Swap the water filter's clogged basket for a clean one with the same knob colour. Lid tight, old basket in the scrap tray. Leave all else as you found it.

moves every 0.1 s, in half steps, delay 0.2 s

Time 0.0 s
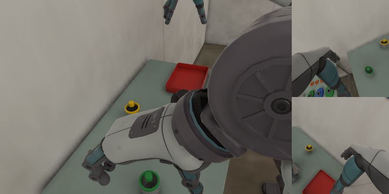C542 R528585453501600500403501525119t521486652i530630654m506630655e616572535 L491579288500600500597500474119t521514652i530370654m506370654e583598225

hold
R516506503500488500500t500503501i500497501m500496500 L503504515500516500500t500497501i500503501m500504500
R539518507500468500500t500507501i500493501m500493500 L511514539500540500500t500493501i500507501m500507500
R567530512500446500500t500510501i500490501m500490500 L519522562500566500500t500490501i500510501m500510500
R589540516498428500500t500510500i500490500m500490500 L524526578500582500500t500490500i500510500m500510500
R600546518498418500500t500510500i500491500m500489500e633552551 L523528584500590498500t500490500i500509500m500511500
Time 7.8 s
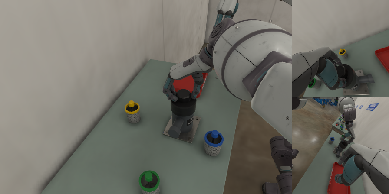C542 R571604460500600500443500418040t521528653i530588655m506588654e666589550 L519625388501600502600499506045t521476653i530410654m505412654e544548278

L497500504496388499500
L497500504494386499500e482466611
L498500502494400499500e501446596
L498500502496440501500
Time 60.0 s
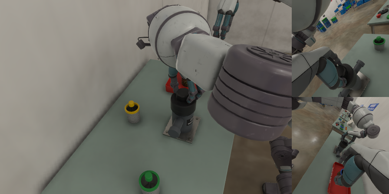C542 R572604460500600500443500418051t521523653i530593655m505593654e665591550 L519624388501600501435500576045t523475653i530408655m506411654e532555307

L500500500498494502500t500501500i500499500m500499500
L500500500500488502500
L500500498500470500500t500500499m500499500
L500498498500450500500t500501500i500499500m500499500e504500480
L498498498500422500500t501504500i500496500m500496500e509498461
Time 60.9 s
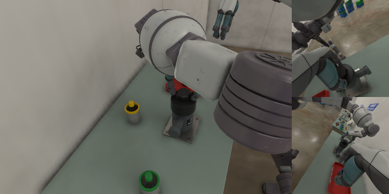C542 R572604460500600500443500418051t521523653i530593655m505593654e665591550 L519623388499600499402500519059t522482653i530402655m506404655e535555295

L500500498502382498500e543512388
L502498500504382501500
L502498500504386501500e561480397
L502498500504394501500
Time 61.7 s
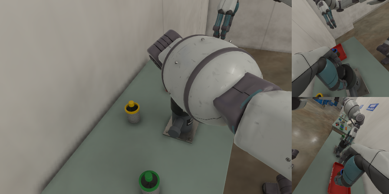C542 R572604460500600500443500418051t521523653i530593655m505593654e665591550 L520623388501600499481499402060t521482653i530402655m506402655e555548261

L500498500502446502500
L500500500500446502500e523466496
L502500500500446502500e510496492
L500502500500446500500e503502492
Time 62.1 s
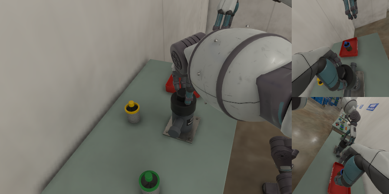C542 R572604460500600500443500418051t521523653i530593655m505593654e665591550 L520623388500600500524500403060t521482653i530402655m506402655e561538260

L498500500502446502500e500502500
L500500502500444502500e491510502
L502500502500438502500e479528506
L500498502500430502500e467536516
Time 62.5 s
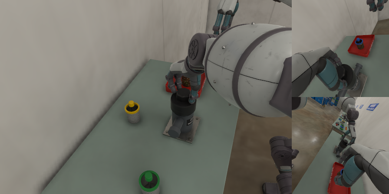C542 R572604460500600500443500418051t521523653i530593655m505593654e665591550 L520623388500600500559500419060t521482653i530402655m506402655e561539259

L498500500500424502500e456540531
L498502502498412502500e437550554
L498502502498400502500e432532581
L500502502498390500500
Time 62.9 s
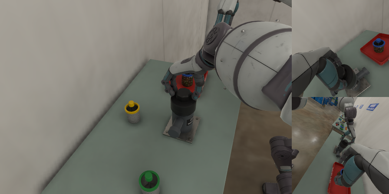C542 R572604460500600500443500418051t521523653i530593655m505593654e665591550 L520623388500600501591500459060t521482653i530402655m506402655e552548265

L500498502496386501500e450464627
L502502500496386501500
L500502500494386501500e470460629
L500502498494384499500e478466618
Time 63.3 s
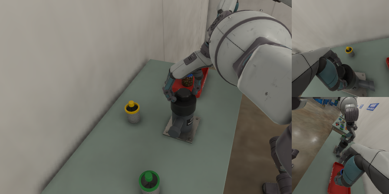C542 R572604460500600500443500418051t521523653i530593655m505593654e665591550 L519623389500600502594499535060t521482653i530402655m506402655e542545287

L500500500496386499500e486472599
L502502500496422499500e494480566
L500500500496466497500
hold
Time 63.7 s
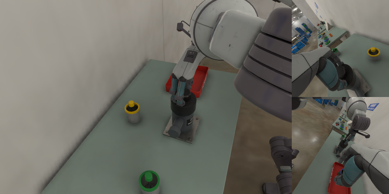C542 R572604460500600500443500418051t521523653i530593655m505593654e665591550 L519624389499600502540499592060t521482653i530402655m506402655e539540306

hold
hold
hold
hold
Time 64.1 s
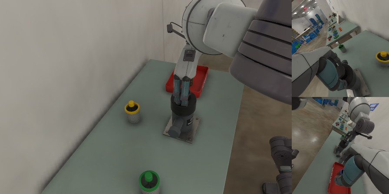C542 R572604460500600500443500418051t521523653i530593655m505593654e665591550 L519624388500600500533500594060t521482653i530402655m506402655e539539307

L500502500
hold
hold
hold
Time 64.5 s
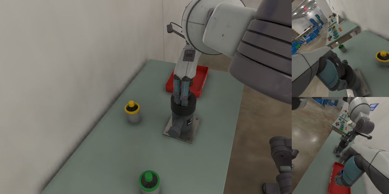C542 R572604460500600500443500418051t521523653i530593655m505593654e665591550 L519624388500600500534500594060t521482653i530402655m506402655e539539307

L500500500500502500500t500497500i500503500m500503500
L500500500500504500500t500495500i500505500m500505500
L500500500500504500500t500495500i500505500m500505500
L500500500500504500500t500496500i500505500m500505500
L500500500500506500500t500496500i500506500m500505500
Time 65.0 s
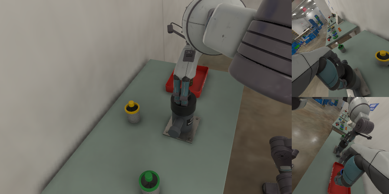C542 R572604460500600500443500418051t521523653i530593655m505593654e665591550 L519624388500600500536500593051t522478653i530406655m506406655e539539307

L500502500500510500500t500501500i500501500m500506500
L502502500500528500500m500502500
L502502502500550500500t500490499i500507499m500503499e508496469
L500502502502580500500t501479496i500515497m501506498
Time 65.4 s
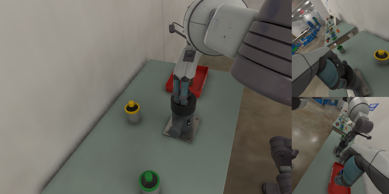C542 R572604460500600500443500418051t521523653i530593655m505593654e665591550 L519624388500600499545500590050t522479653i530407655m505410655e539539305

L500502502502602500500t502472494i500520496m501509497e522506413
L502502502502614498500m501510497e521538386
L502502502502614498500t503473494i499520496
L502502500504610499500i499520495m500510497
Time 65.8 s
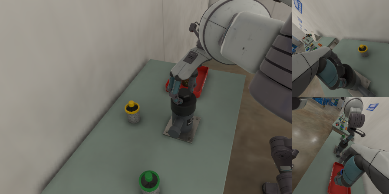C542 R572604460500600500443500418051t521523653i530593655m505593654e665591550 L519624388500600499590501543045t521475653i530409655m506410654e543542289

L502504500504606499500
L502504500502600498500e541560389
L502502500503594496500
L502504500503588496500e535542429
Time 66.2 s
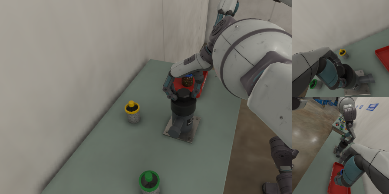C542 R572604460500600500443500418051t521523653i530593655m505593654e665591550 L519624388499600499595501468045t521476653i530409655m505411654e549554265

L502504500503580496500
L502502500502574498500
L502502500500572498500e508528477
L502502502500572498500e496538491
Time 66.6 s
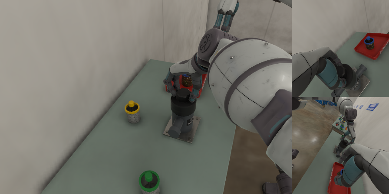C542 R572604460500600500443500418051t521523653i530593655m505593654e665591550 L520624388499600500561500421045t520476653i529410655m505411654e555562254

L502502502501572496500e483554503
L500502500501572496500t505472493i500518496m501508498
L500504500500576498500
L502504500498580498500e467532537
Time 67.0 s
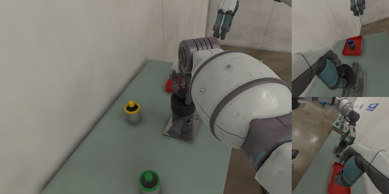C542 R571604460500600500443500418051t521523653i530593655m505593654e665590550 L519624388499600500514500401045t521476653i530410655m505411654e553571253

L502504500498584498500
L502504500498594498500e451524566
L502504500498604498500
L502502500496612497500e441518599
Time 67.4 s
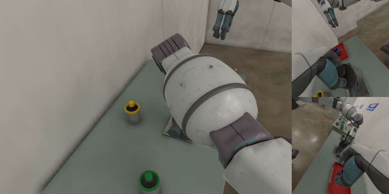C542 R572604460500600500443500418051t521523653i530593655m505593654e665591550 L519624388499600501455500411045t523476653i530410655m505411654e545577262

L500502500496616497500e443508610
L500502502496616499500e451486613
L500502500496616499500e460482609
L500502500496616501500t501472493e466474606
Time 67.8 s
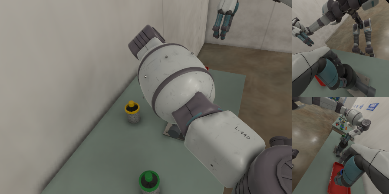C542 R572604460500600500443500418051t521523653i530593655m505593654e665591550 L519624388500600502404500471045t524476653i530410655m505412654e535579282

Re500502500 L498502502496616501500e482432596
R500502500 L498502502496616501500e498388589
L498502502496612501500e510378577
L498500500495576503500t500473494i499520495m501509497e509426548
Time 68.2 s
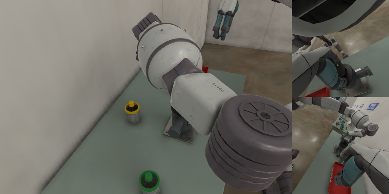C542 R571604460500600500443500418051t521523653i530593655m505593654e665591550 L519625388501600502414500550045t524475653i530409655m505411654e531566301

L498500500
L498500500498506502500
hold
Lt501478496i500516497m500507499
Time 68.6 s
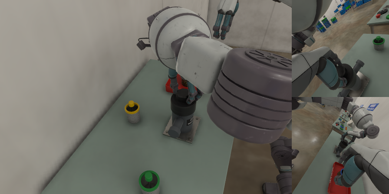C542 R572604460500600500443500418051t521523653i530593655m505593654e665591550 L519625388501600500435500576045t523476653i530409655m506411654e532557307

L500500500500498502500t501492499i500506499m500503499e503486505
L498500500500496502500t501500500i499500500m500500499e506480503
L498500500498492502500t500501500i500499500m500499500e508476503
L498498500498488500500e508476503
